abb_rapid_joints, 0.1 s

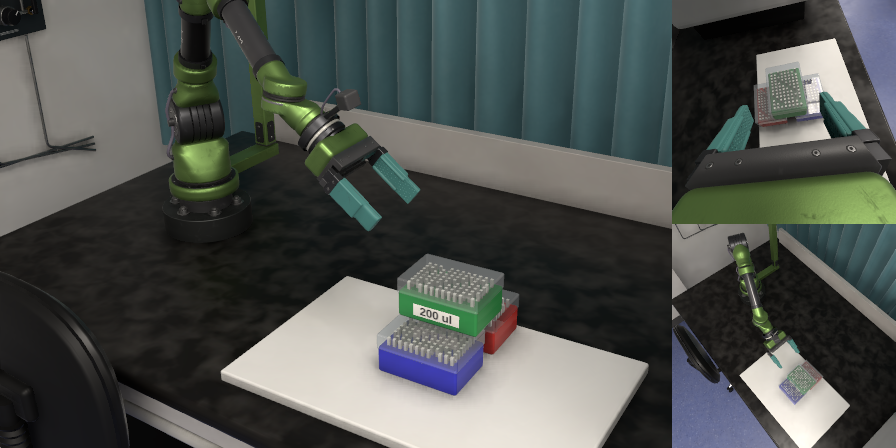R joints 30 17 7 107 -106 -23 -79, 527 -155 223, 79 3 -61, 4 -100 0, 94. Camera 1152 -1085 729, -55 71 -43, 80 59 -4
MoveAbsJ [30.3,16.8,6.9,106.8,-105.7,-23.4,-79.4], vmax, fine, tool0;
g_MoveTo 94.0;

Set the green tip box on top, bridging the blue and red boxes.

MoveAbsJ [30.2,16.4,6.5,106.9,-106.4,-23.9,-78.3], vmax, fine, tool0;
